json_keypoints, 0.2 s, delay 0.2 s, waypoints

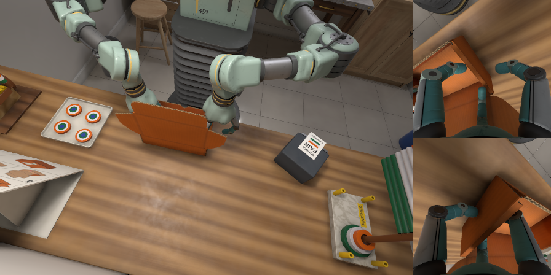R 534 -113 19, 5 21 -98, -4 98 21, 6, tips 0 -16 132, 1 5 132, -10 6 131. L 534 101 72, 4 -1 -100, -2 100 -2, 58, tips 0 35 137, 30 -24 144, -33 -19 139. Base. Camera 889 94 633, -50 -1 -87, -21 97 11
{"right": {"points": [527.5, -138.4, 136.0, 534.4, -125.9, 16.2, 533.4, -100.6, 21.5], "thumb": [0.0, -16.3, 131.7], "index": [0.9, 4.9, 131.8], "middle": [-9.8, 5.9, 131.1]}, "left": {"points": [529.7, 103.1, 191.7, 533.3, 140.1, 71.2, 535.1, 62.6, 72.4], "thumb": [0.0, 34.6, 137.2], "index": [30.0, -23.7, 143.8], "middle": [-32.5, -18.6, 139.4]}, "base": [0.0, 0.0, 0.000]}

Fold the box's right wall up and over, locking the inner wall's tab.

{"right": {"points": [528.3, -138.8, 133.8, 534.6, -122.9, 14.6, 534.2, -103.4, 18.8], "thumb": [0.0, -10.8, 129.2], "index": [-6.2, -3.7, 125.8], "middle": [-4.1, 2.3, 127.1]}, "left": {"points": [518.1, 114.1, 223.2, 505.2, 118.4, 95.9, 521.8, 34.9, 122.7], "thumb": [0.0, 42.4, 144.1], "index": [37.3, -21.4, 145.0], "middle": [-36.5, -20.7, 144.2]}, "base": [0.1, -0.1, 0.000]}
